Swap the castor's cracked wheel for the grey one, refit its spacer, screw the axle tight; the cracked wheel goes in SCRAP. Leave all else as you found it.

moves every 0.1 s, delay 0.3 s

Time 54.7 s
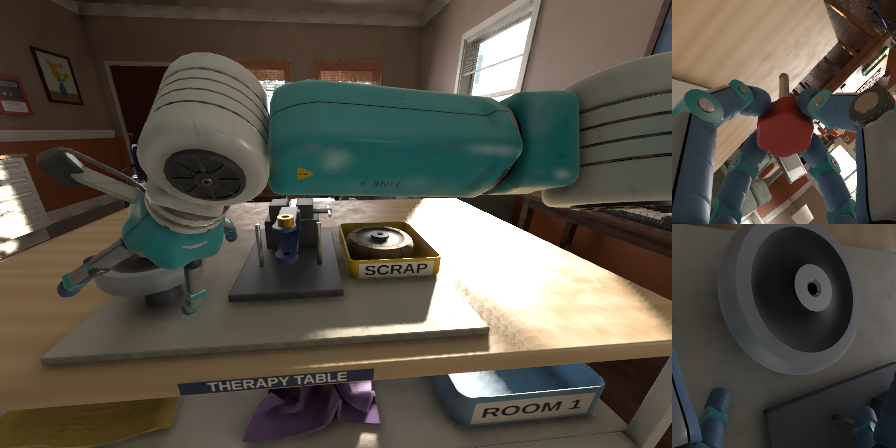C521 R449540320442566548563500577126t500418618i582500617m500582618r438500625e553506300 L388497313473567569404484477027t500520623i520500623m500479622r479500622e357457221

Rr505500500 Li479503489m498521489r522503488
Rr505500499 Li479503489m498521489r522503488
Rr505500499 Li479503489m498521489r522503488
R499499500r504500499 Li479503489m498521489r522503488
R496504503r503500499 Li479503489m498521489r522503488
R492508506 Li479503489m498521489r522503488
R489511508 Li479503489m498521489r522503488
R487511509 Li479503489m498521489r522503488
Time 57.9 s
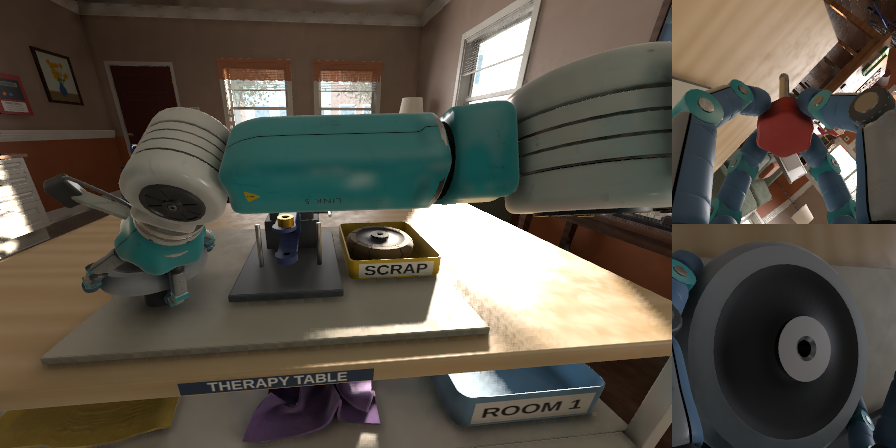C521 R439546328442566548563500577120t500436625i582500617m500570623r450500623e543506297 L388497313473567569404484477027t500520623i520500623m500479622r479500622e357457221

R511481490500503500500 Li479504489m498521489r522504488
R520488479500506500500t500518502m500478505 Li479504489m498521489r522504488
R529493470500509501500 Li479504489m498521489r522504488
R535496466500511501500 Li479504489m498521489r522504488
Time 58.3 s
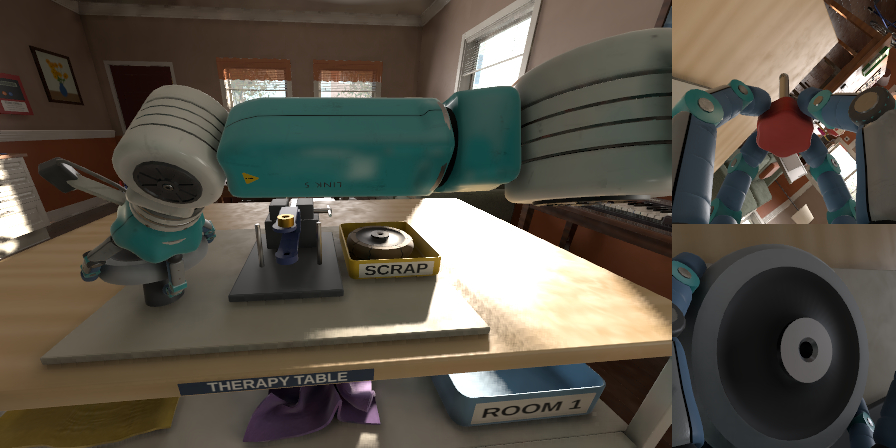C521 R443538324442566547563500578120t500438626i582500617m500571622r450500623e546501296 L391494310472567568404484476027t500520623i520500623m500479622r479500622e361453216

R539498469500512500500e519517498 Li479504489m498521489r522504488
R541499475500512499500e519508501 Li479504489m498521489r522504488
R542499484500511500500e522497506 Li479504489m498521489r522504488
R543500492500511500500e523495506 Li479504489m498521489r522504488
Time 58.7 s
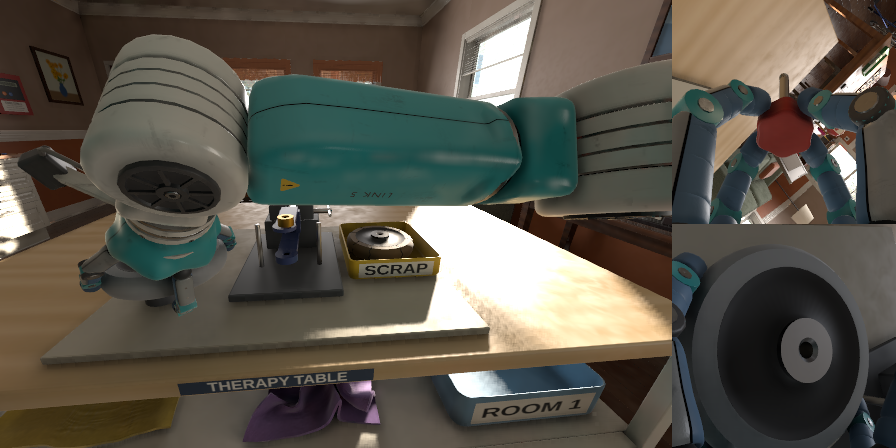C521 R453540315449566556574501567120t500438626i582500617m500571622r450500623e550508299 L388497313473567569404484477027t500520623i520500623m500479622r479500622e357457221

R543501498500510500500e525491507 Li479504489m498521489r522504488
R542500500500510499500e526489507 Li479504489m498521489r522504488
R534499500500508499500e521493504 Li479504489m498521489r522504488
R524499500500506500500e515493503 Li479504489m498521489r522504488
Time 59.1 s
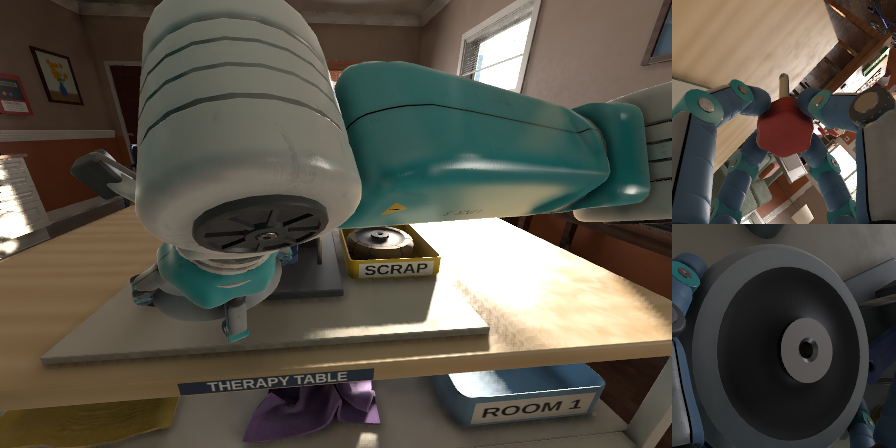C521 R471540310459566563584501554120t500438626i582500617m500571622r450500623e560509300 L388497314473567569404484477027t500520623i520500623m500479622r479500622e357457221

R513499500e508494502 Li479504489m498521489r522504488
R505498500 Li479504489m498521489r522504488
Li479504489m498521489r522504488
Li479504489m498521489r522504488
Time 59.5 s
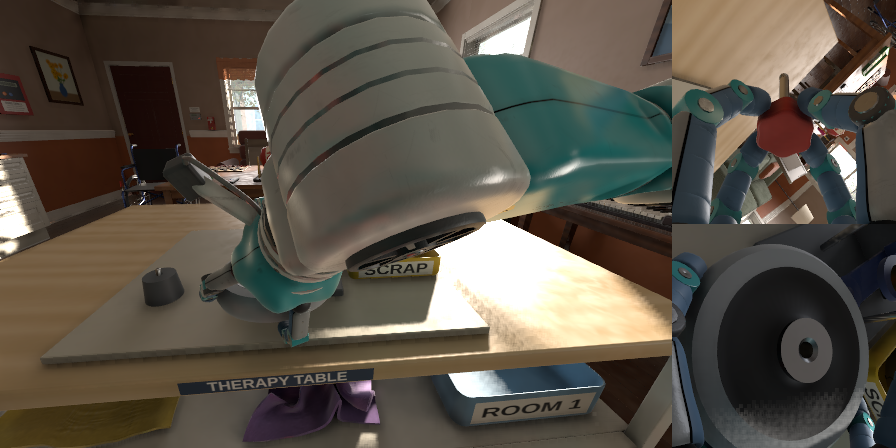C521 R484540310466565567589501545120t500438626i582500617m500571622r450500623e569505302 L388497313473567569404484477027t500520623i520500623m500479622r479500622e357457221

R499498500 Li479504489m498521489r522504488
R498498506501500500500 Li479504489m498521489r522504488
R496498514 Li479504489m498521489r522504488
R497498519 Li479504489m498521489r522504488
R497498520 Li479504489m498521489r522504488
R498498518 Li479504489m498521489r522504488
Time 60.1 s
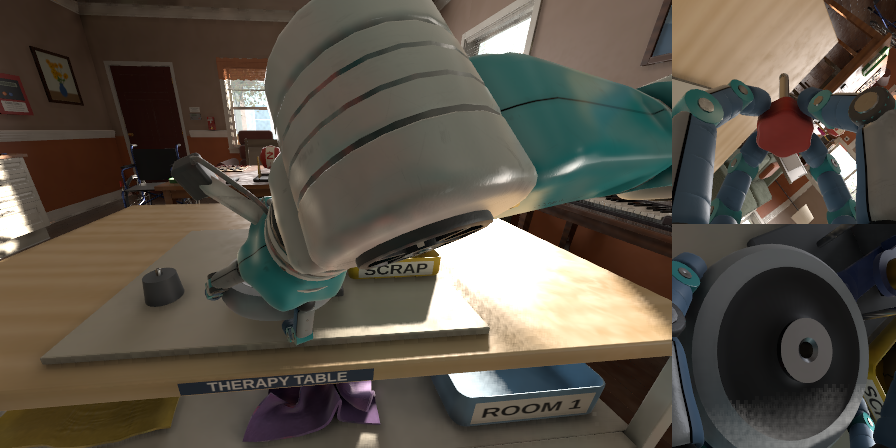C521 R484541311466565568589501545120t500438626i582500617m500571622r450500623e570504302 L388497313473567569404484477027t500520623i520500623m500479622r479500622e357457221

R498497515 Li479504489m498521489r522504488
R499497508 Li479504489m498521489r522504488
Li479504489m498521489r522504488
Li479504489m498521489r522504488
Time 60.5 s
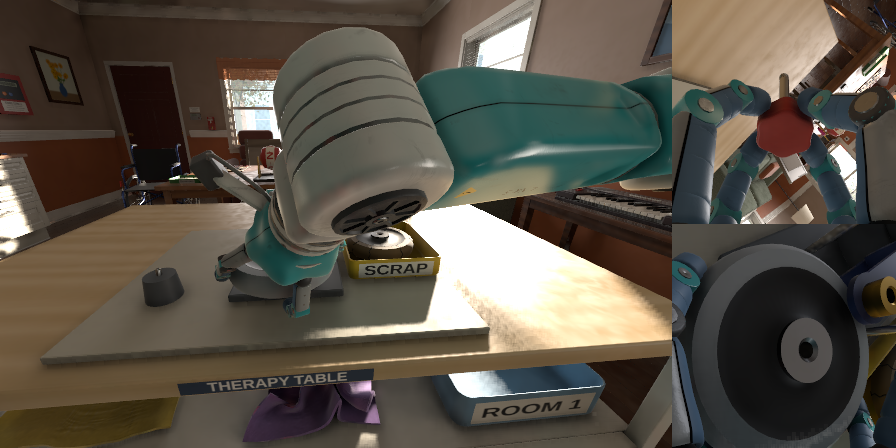C521 R486537317465565567589500546120t500438626i582500617m500571622r450500623e575499302 L391494310472567568404484476027t500520623i520500623m500479622r479500622e361453216

Li479504489m498521489r522504488
Li479504489m498521489r522504488
Li479504489m498521489r522504488
R500498500 Li479504489m498521489r522504488
R500498502 Li479504489m498521489r522504488
R500497503 Li479504489m498521489r522504488
R500497503 Li479504489m498521489r522504488
R500498502 Li479504489m498521489r522504488
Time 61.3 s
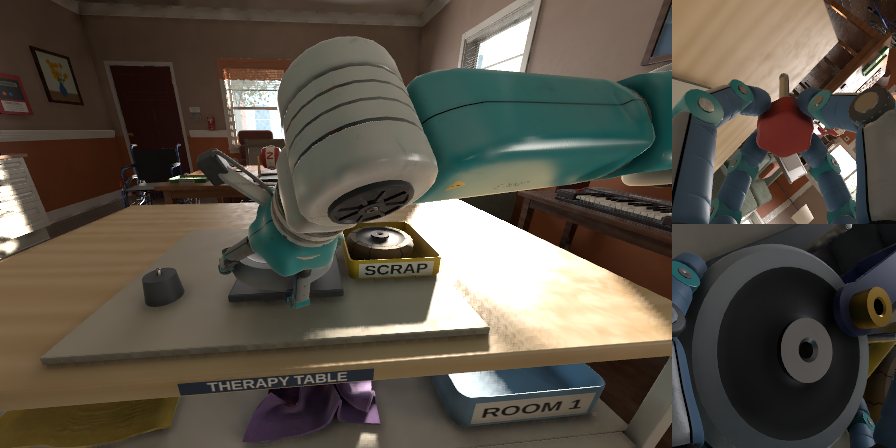C521 R486537320465565567589500546120t500438626i582500617m500571622r450500623e575498302 L391494310472567568404484476027t500520623i520500623m500479622r479500622e361453216

R500498502 Li479504489m498521489r522504488
R500498503 Li480504489m498521489r522504488
R500498503 Li480504489m498521489r522504488
R500498503 Li479504489m498521489r522504488
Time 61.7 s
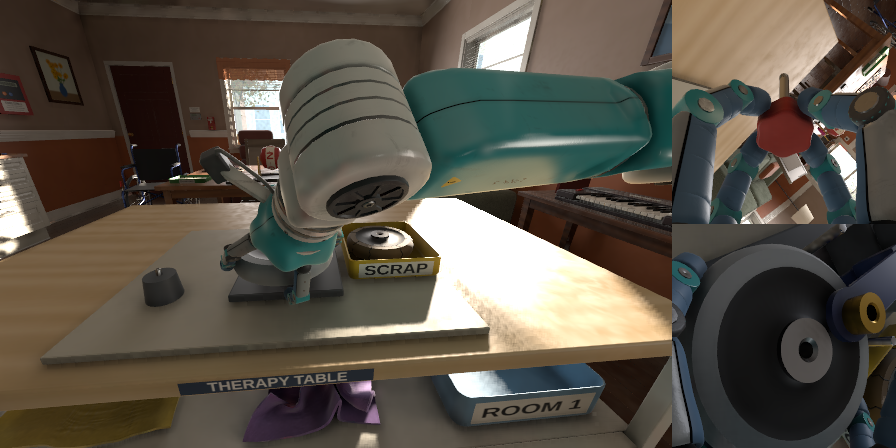C521 R486537321465565567589500546120t500438626i582500617m500571622r450500623e575498302 L391494310472567568404484476027t500520623i520500623m500479622r479500622e361453216

R500498504 Li479504489m498521489r522504488
R500498505 Li479504489m498521489r522504488
R500498505 Li479504489m498521489r522504488
R500498505 Li479504489m498521489r522504488
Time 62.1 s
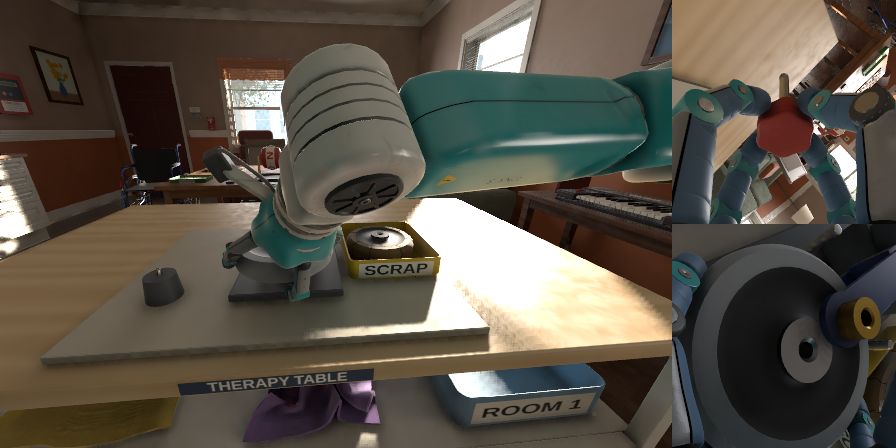C521 R486537323465565567589500546120t500438626i582500617m500571622r450500623e575498302 L391494310472567568404484476027t500520623i520500623m500479622r479500622e361453216

R499498505 Li479504489m498521489r522504488
R499498504 Li479504489m498521489r522504488
R499498504 Li479504489m498521489r522504488
R500498504 Li479504489m498521489r522504488
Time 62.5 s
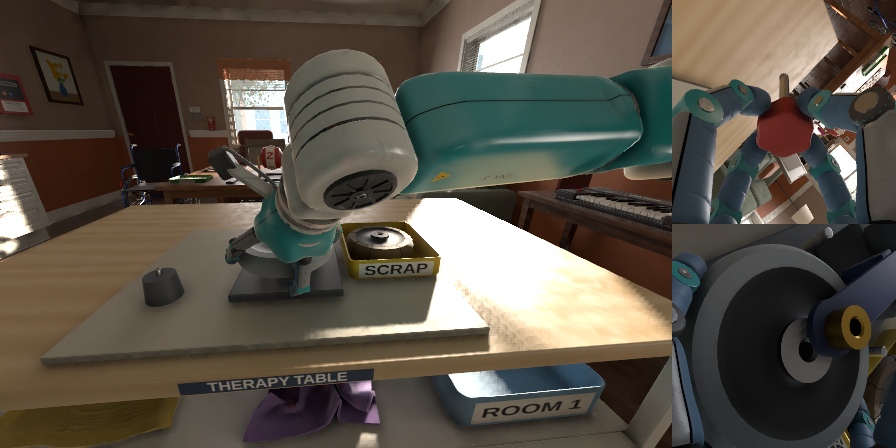C521 R486537326465565567589500546120t500438626i582500617m500571622r450500623e576497302 L391494310472567568404484476027t500520623i520500623m500479622r479500622e361453216

R500498504 Li479504489m498521489r522504488
R500498504 Li479504489m498521489r522504488
R500498503 Li479504489m498521489r522504488
R500498502 Li479504489m498521489r522504488
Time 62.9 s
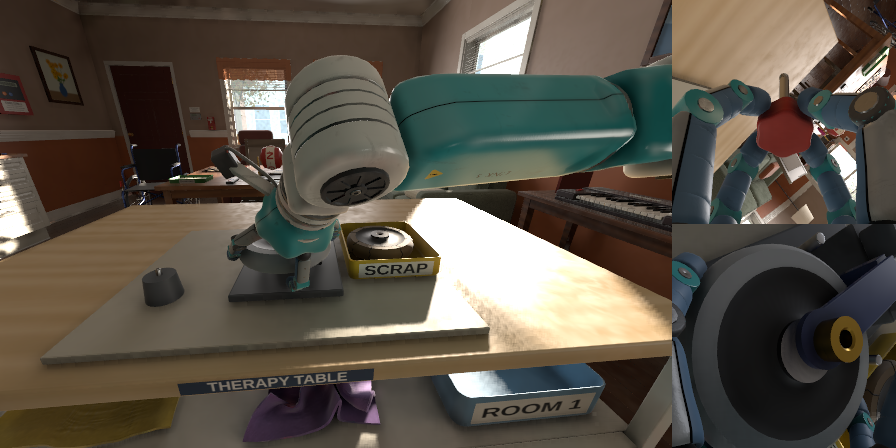C521 R482540330466565568589500545120t500438626i582500617m500571622r450500623e572500304 L388497313473567569404484477027t500520623i520500623m500479622r479500622e357457221

Li479504489m498521489r522504488
Li479504489m498521489r522504488
Li479504489m498521489r522504488
Li479504489m498521489r522504488
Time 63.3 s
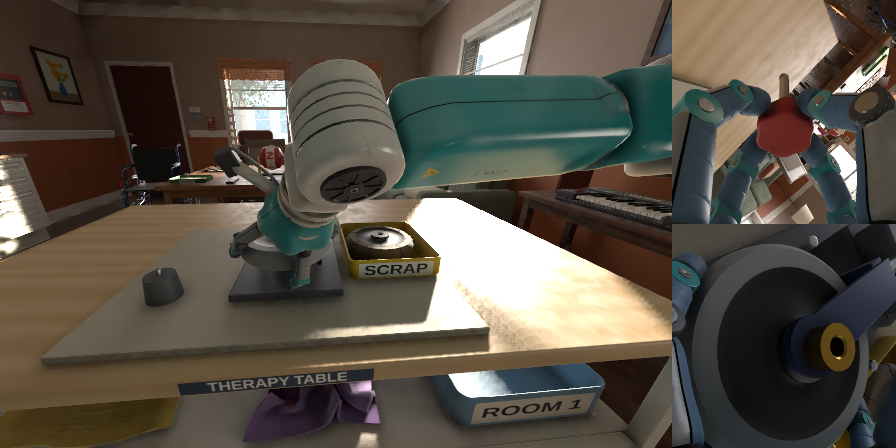C521 R485537330465565567589501546120t500438626i582500617m500571622r450500623e576497302 L391494310472567568404484476027t500520623i520500623m500479622r479500622e361453216

Li479504489m498521489r522504488
R500499499t500513502m500483504 L502498500i479504489m498521489r522504488
Rt500504501m500494502 L511498502498500499500i479504489m498521489r522504488
Rt500499500i501500499m500501500r499500500 L523498504494499497500i479504489m498521489r522504488
Rt500498500i503500498m500502500r497500500 L536498508491498496500i479504489m498521489r522504488
Rt500497500i504500497m500503500r496500500 L546499510489498494500i479504489m498521489r522504488
Rt500496500i505500496m500503499r495500500 L551498511487498493500i479504489m498521489r522504488
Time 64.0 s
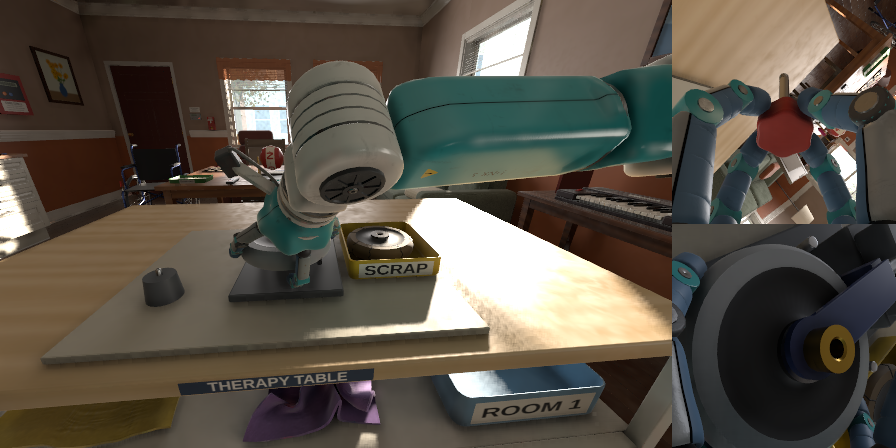C521 R482540332466565568589500545121t500437626i582500617m500572622r450500623e572500304 L389497314473568568404484477027t500520623i520500623m500479622r479500622e357457223

R501498497t500485494i513500491m500510495r480500500 L552498511487497494500i479504489m498521489r522504488
R506498489t500482490i510500493m500510493r473500495 L552498512487497494500i479504489m498521489r522504488
R511497480t500488493i505500497m500506496r476500494 L552498511487498493500i479504489m498521489r522504488e535496547
R515495475t500496497i498500501m500500499 L552498511487498493500i479504489m498521489r522504488
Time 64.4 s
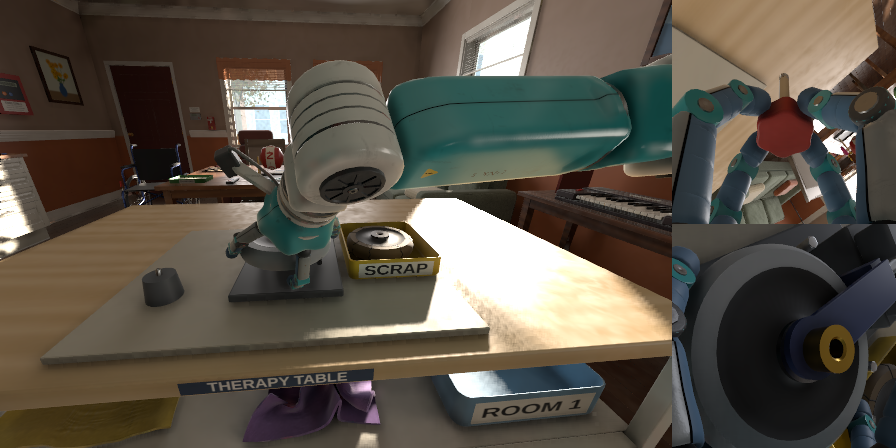C521 R485537330465565567589500546126t500433625i585500615m500576621r447500623e576497302 L411494314476580555404488475027t500520623i520500623m500479622r479500622e367455240

R519490474i496500502m500498501 L552498511487498493500i479504489m498521489r522504488
R526480482i494500504 L552499511487497493500i479504489m498521489r522504488
R533469492i494500504m500499501 L551498511488497494500i479504489m498521489r522504488
R538463499i493500505 L552498511488498494500i479504489m498521489r522504488
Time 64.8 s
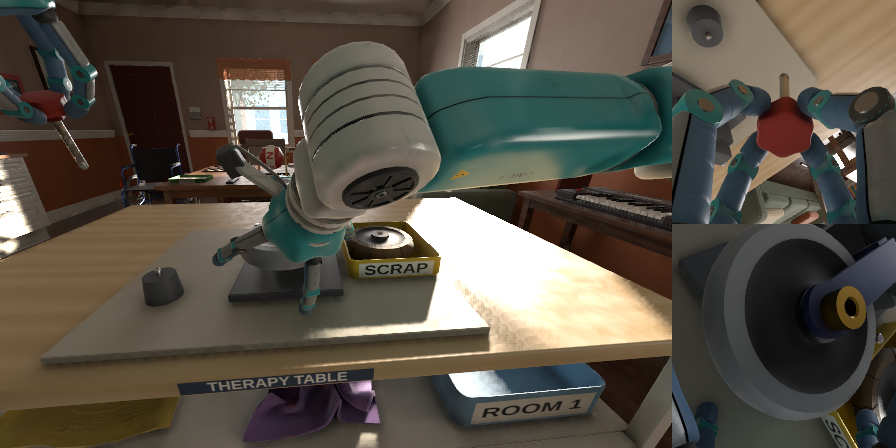C521 R489536323465565567589501546126t500417617i593500610m500584616r420500619e579497302 L433494319483591537404493473027t500520623i520500623m500479622r479500622e382454261

R540463503501500500500i494500505 L552499511487498493500i479504489m498521489r522504488
R541469512i496500503 L550500511487498493500i479504489m498521489r522504488
R542475522501501500500 L548502511489498494500i479504489m498521489r522504488e549497516
R542481529502502500500 L541506509493498496500i479504489m498521489r522504488e541496510
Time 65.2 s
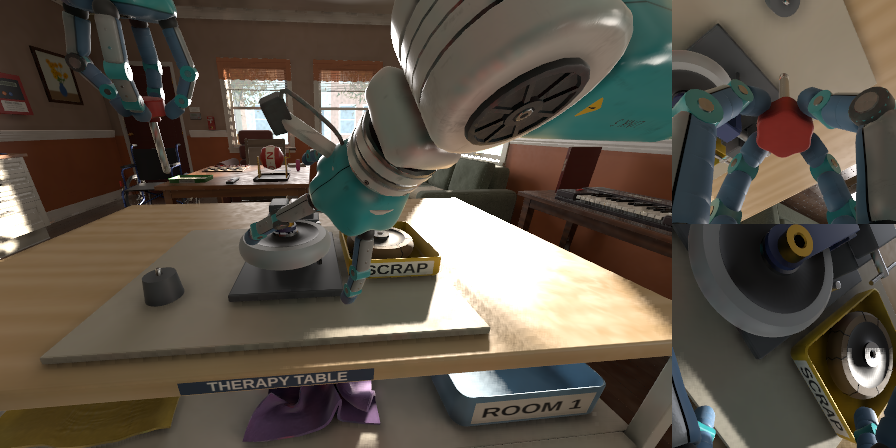C521 R502525318465565567589501546126t500418618i586500615m500582617r419500618e591490302 L456494324491598518404496471027t500520623i520500623m500479622r479500622e401455275

R541485533502502501500 L533510507496499497500i479504489m498521489r522504488
R540488535502502501500 L525515505i479504489m498521489r522504488
R539487535502502500500e533484477 L521518504i479504489m498521489r522504488
R539487534502502500500e528484478 L514518502i479504489m498520489r522504488
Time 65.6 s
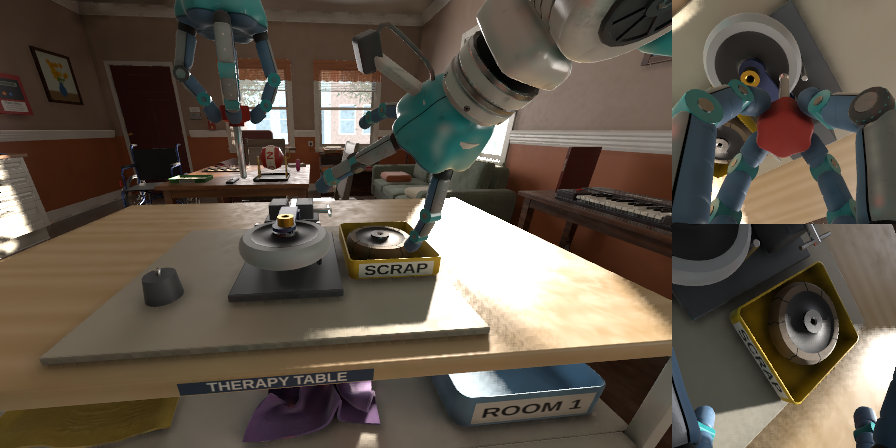C521 R520514327465563569589500545126t500418618i582500618m500582618r419500618e611481296 L476495329498600502405499468027t500520623i520500623m500479622r479500622e421454283

R537488532502502501500e522487480 L506515500i479504489m498520489r522504488
R529491525 L501508499i479504489m498520489r522504488
R520493517501501500500 L500502499500500500500i479504489m498520489r522504488
R511496508 Li479504489m498520489r522504488
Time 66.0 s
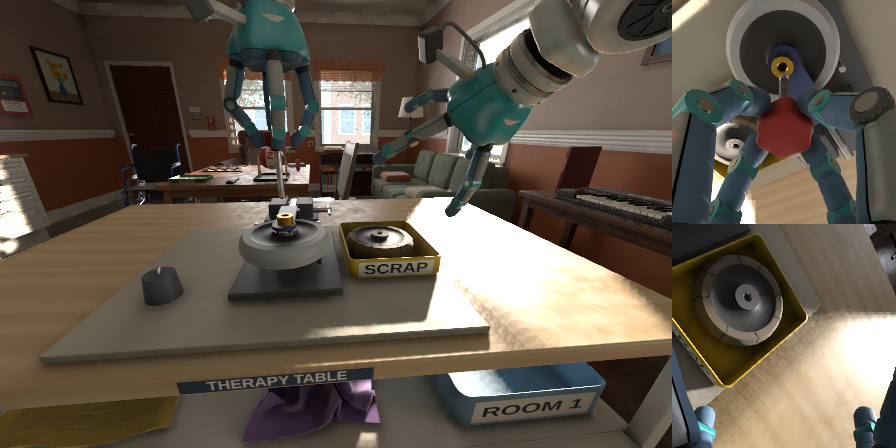C521 R537509343467561572590500543126t500418618i582500618m500582618r419500618e625474286 L485503331500600500405500468027t500520623i520500623m500479622r479500622e429458285

Li479504489m498520490r522504488
Li479504489m498520490r522504488
R499498499 Li479504489m498520490r522504488
Lt500484493i479504489m498520490r522504488
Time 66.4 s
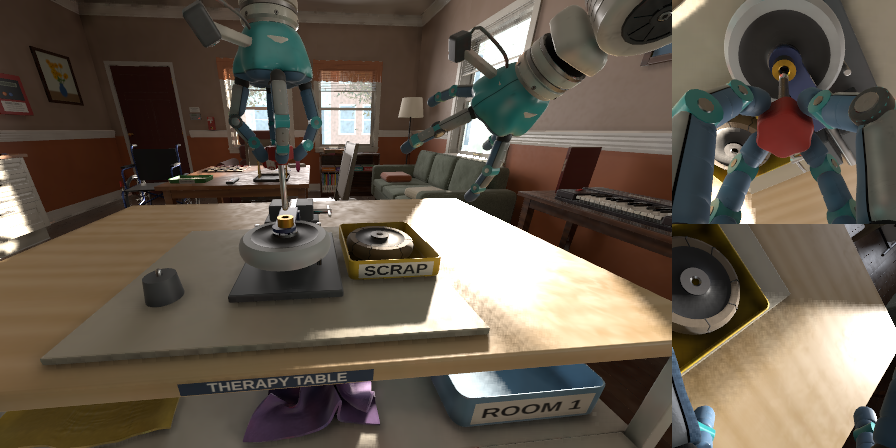C521 R547507351467560573591500541126t500418618i582500618m500582618r419500618e630472281 L485506331500600500405500468027t500520623i520500623m500479622r479500622e429460285

Li479504489m498520490r522504488
Li479504489m498520490r522504488
Li479504489m498520489r522504488
Li479504489m498520489r522504488
Li479505489m498520490r522504488
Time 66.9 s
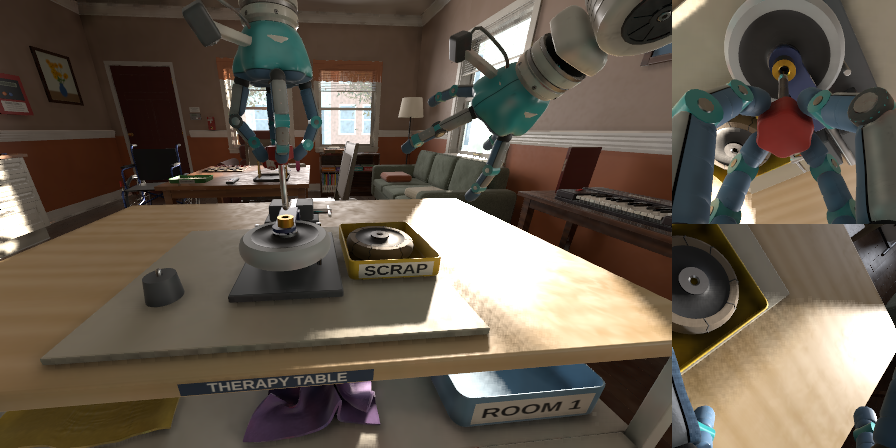C521 R547506351467560573591500541126t500418618i582500618m500582618r419500618e630472281 L485506331500600501405500468027t500520623i520500623m500479622r479500622e429460285

Li479505489m498520490r522504488
Lt500484492i479505489m498520490r522504488
L500500498i479505489m498520490r522504488
L500502498i479505489m498520490r522504488
L499504498i479505489m498520490r522504488
L499504499i479505489m498520490r522504488
L500504499i479505489m498520490r522504488
L500504498i479505489m498520490r522504488
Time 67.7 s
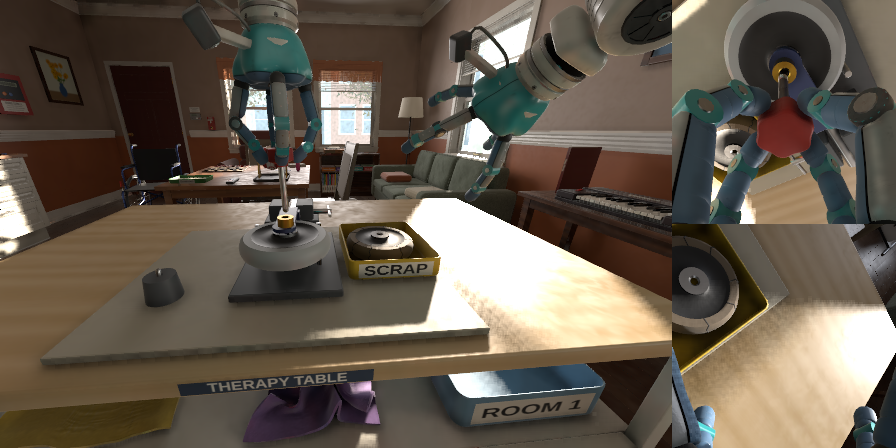C521 R547506351467560573591500541126t500418618i582500618m500582618r419500618e630472282 L485507331500600501405500468027t500520623i520500623m500479622r479500622e429460285

L500504498i479505489m498520490r522504488
L499504498i479505489m498520490r522504488
L499504498i479505489m498520490r522504488
L499504498i479505489m498520490r522504488
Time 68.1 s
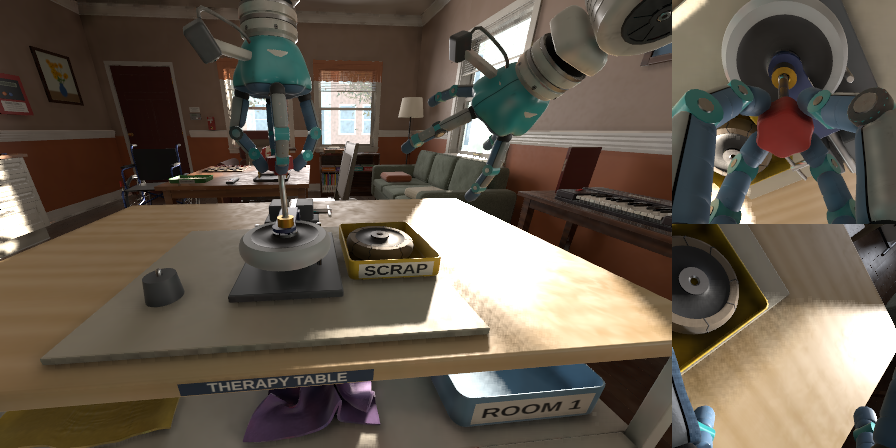C521 R547506351467560573591500541126t500418618i582500618m500582618r419500618e630472282 L485509331500600500405500468027t500520623i520500623m500479622r479500622e428461286

L500504499i479505489m498520490r522504488
L500504499i479505489m498520490r522504488
L501504499i479505489m498520490r522504488
L501504499i479505489m498520490r522504488
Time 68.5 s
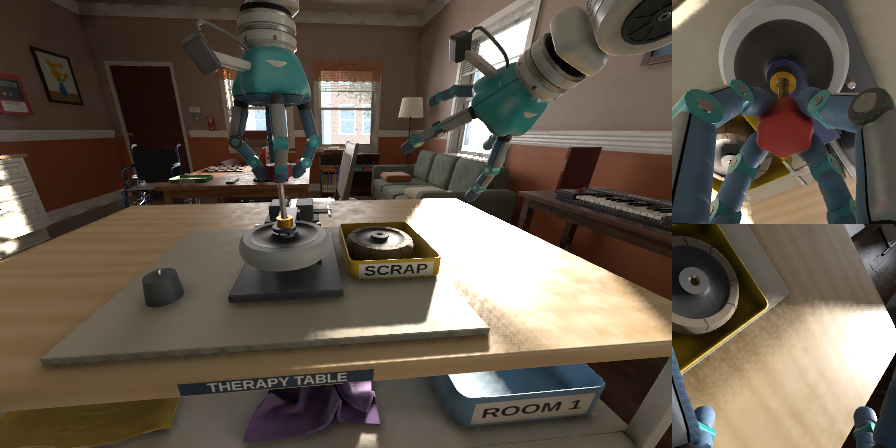C521 R547506351467560573591500541126t500418618i582500618m500582618r419500618e630472282 L485512330500600500405500468027t500520623i520500623m500479622r479500622e428463286

L501504500i479505489m498520490r522504488
L501504500i479505489m498520490r522504488
L501504499i479505489m498520490r522504488
L501504499i479505489m498520490r522504488
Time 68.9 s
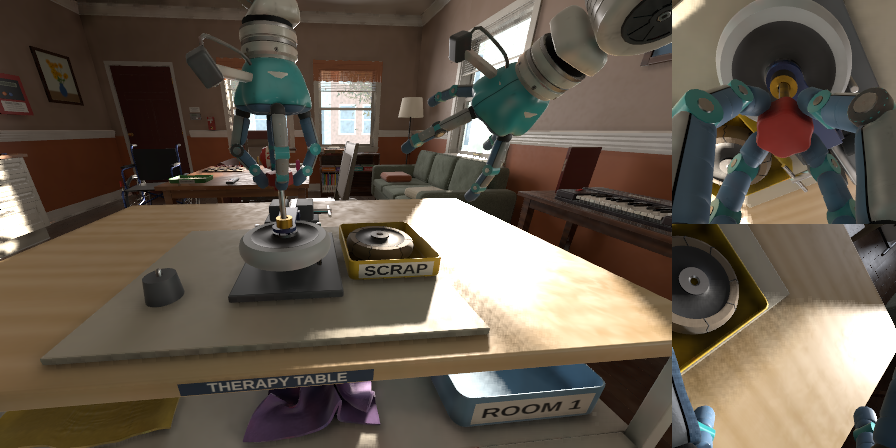C521 R547506351467560573591500541126t500418618i582500618m500582618r419500618e630472282 L485514331500600501405500468027t500520623i520500623m500479622r479500622e428464286

L501504499i479505489m498520490r522504488
L501504499i479505489m498520490r522504488
L501505499i479505489m498520490r522504488
L501505499i479505489m498520490r522504488
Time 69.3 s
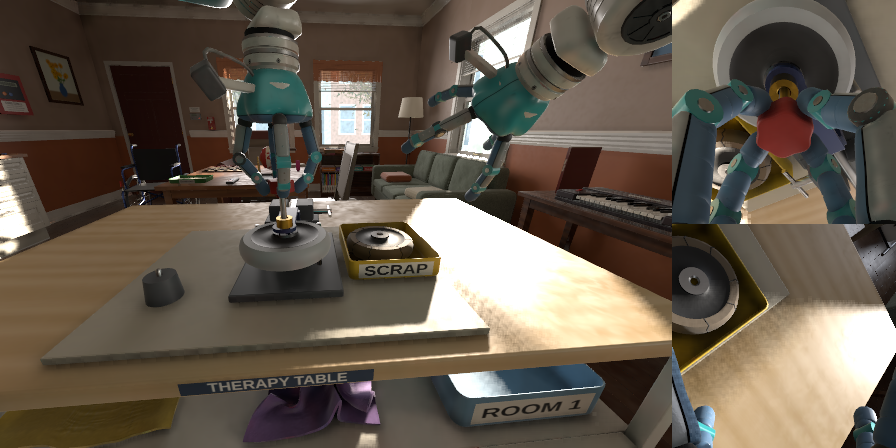C521 R547506351467560573591500541126t500418618i582500618m500582618r419500618e630472282 L485517331500600500405500468027t500520623i520500623m500479622r479500622e428465286

L501504500i479505489m498520490r522504488
L501504500t500483491i478505488m498521489r523505487
L501505499t500481490i475504486m498524487r526504485
L501505499t500479488i472504483m498527484r529504482
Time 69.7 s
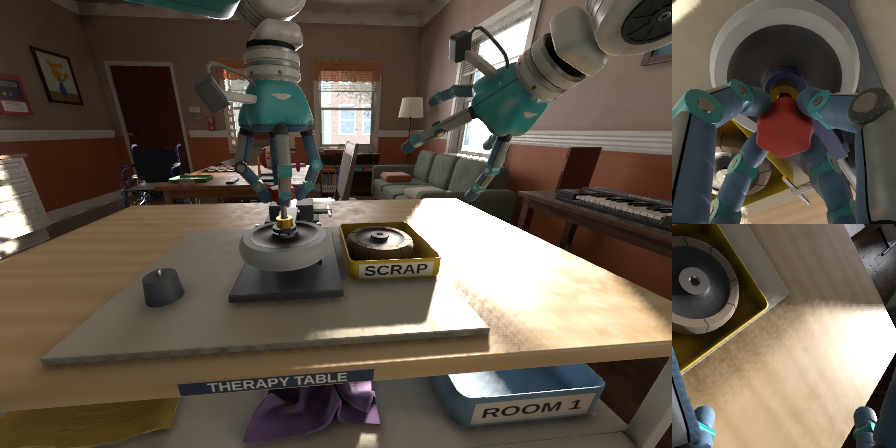C521 R544510353468560573592500540126t500418618i582500618m500582618r419500618e626476282 L482523333500600500405500469027t500520623i520500623m500479622r479500622e424470289

L501504499t500478488i471504482m498528483r530504481
L501503499i471504482m498528483r530504481
Lt500479489i471504482m498528483r530504481
L501500499i471504482m498528483r530504481
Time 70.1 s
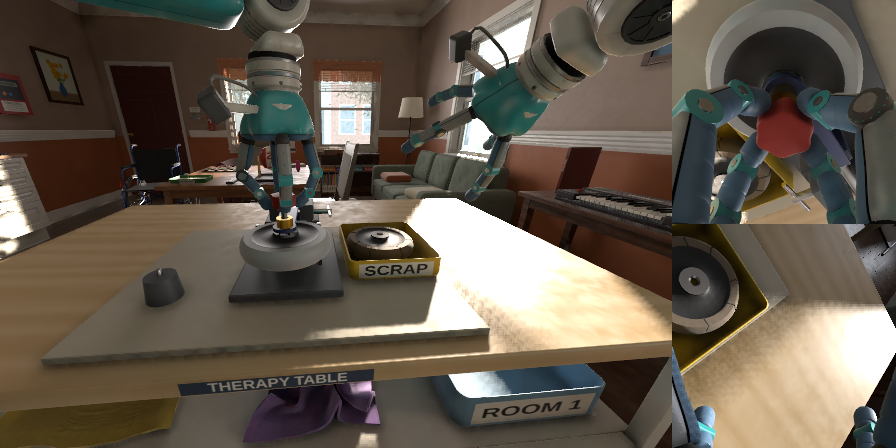C521 R544510353468560573592500540126t500418618i582500618m500582618r419500618e626476282 L482525333499600500405500469027t500520623i520500623m500479622r479500622e425471290

Li472504482m498528483r530504481
Li472504482m498528483r530504481
Li472504482m498528483r530504481
L501499499500501500500t500480489i472504483m498527484r528504483
L501498499500509499500t500481490i474504484m498526485r527504484
L501498499500521499500i475504485m498525486r526504485
L501498499500538499500t500482490i475504485m498524486r526504485
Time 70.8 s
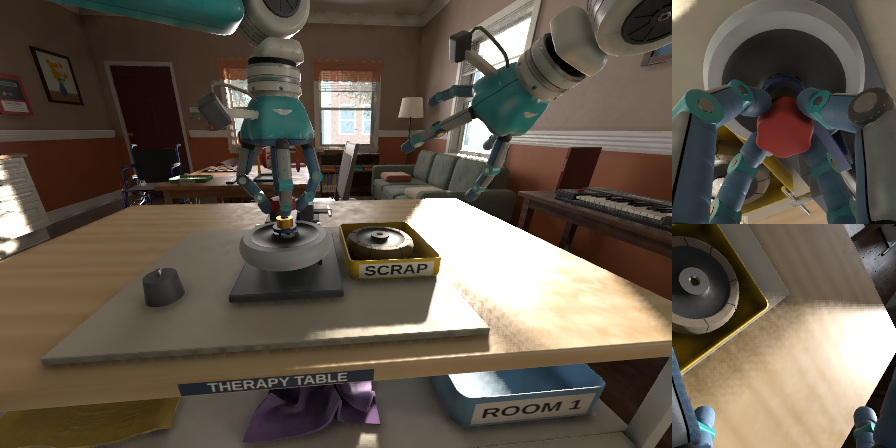C521 R544510353468560573592500540126t500418618i582500618m500582618r419500618e626476282 L482526333499600500405499469027t500520623i519500622m500479622r479500622e424472290

R500498498 L501498499500551499500t500482491i476504486m498524487r525504486
L501498499500559498500t500483491i476504486m498524487r525504486
L501498499500561498500i476505486m498523487r525504485
L502498499500560499500i476505486m498523487r525504485
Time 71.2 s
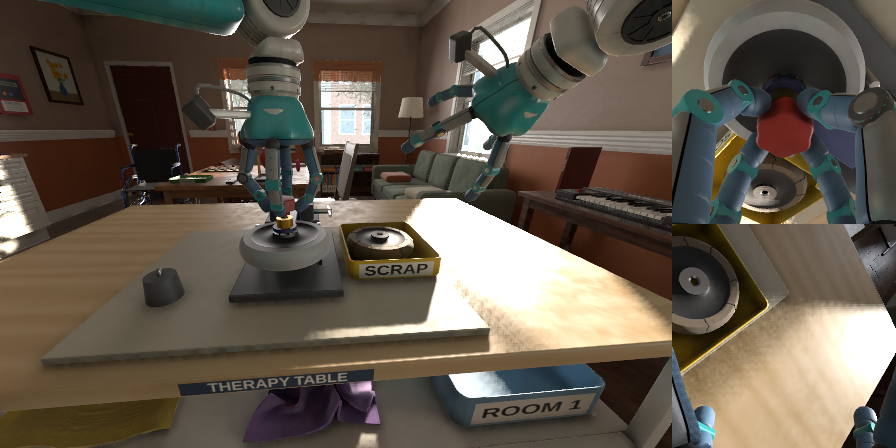C521 R547506351467560573591500541126t500418618i582500618m500582618r419500618e630472282 L485522331499600500400499507027t500520623i519500622m500479622r479500622e428469286

L502498499500560499500i476505486m498523487r525504485
L502498499500560498500i476505487m498523488r525504486
L502498498500560498500i476505487m498523488r525504486
L501498498500560498500i476505487m498523488r525504486
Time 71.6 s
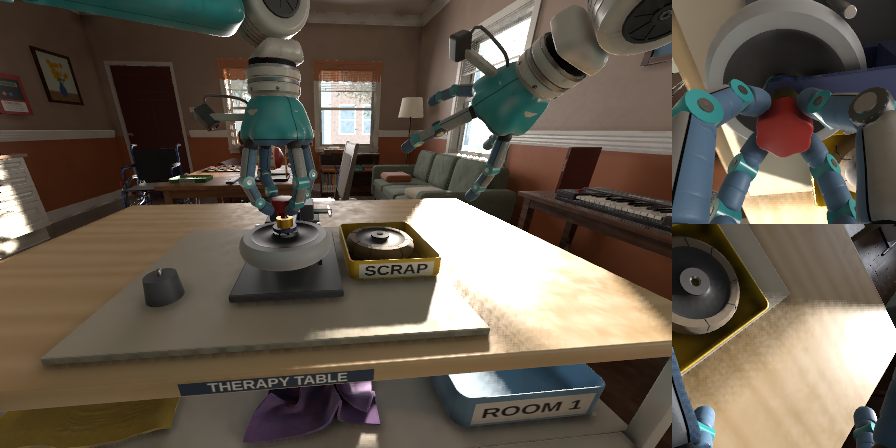C521 R547506351467560573591500541126t500418618i582500618m500582618r419500618e630472282 L485522331499600500442500581027t500520623i520500622m500479622r479500622e428469286

L501499498500560499500i476505487m498523488r525504486
L501499498500561499500i477505487m498523487r525504486
L501498498500560499500i477505487m498523487r525504486
L501498498500559499500i477505487m498523487r525504486
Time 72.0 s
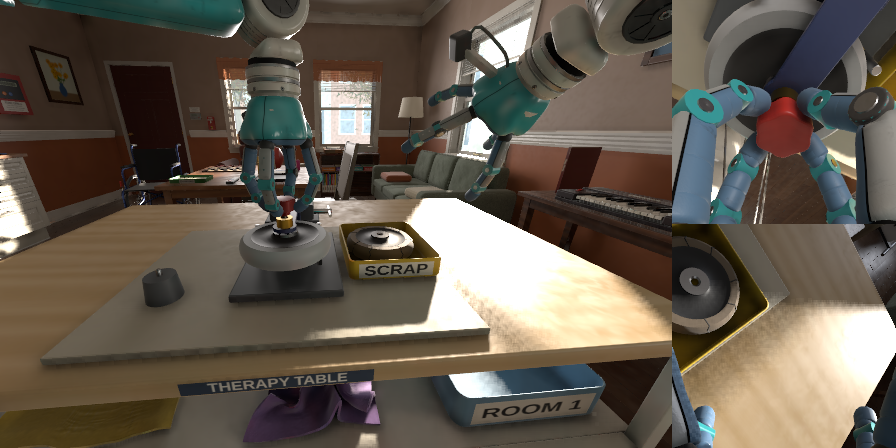C521 R547506351467560573591500541126t500418618i582500618m500582618r419500618e630472281 L485523331500600500524500597027t500520623i520500622m500479622r479500622e428470286

L501498498500560499500i477505487m498523487r525504486
L501498498500560499500i477504487m498523488r525504486
L501498498499560499500i477504487m498523488r525504486
L500498498499560499500i477504487m498523487r525504486
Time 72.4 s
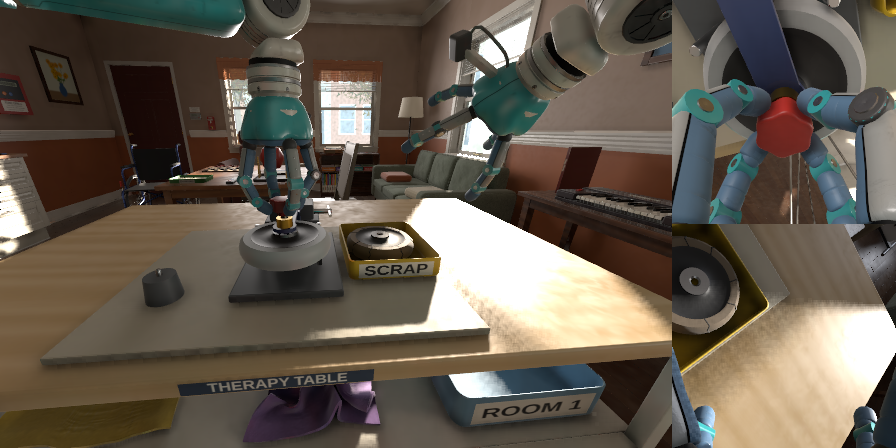C521 R547506351467560573591500541126t500418618i582500618m500582618r419500618e630472281 L485523331499600501590500544027t500520623i520500622m500479622r479500622e428470286

L500498498500559499500i477504487m498523487r525504486
L500498498500560499500i477504487m498523487r525504486
L500498498500559499500i477504487m498523487r525504486
L500498499500559499500i477504487m498523487r525504486
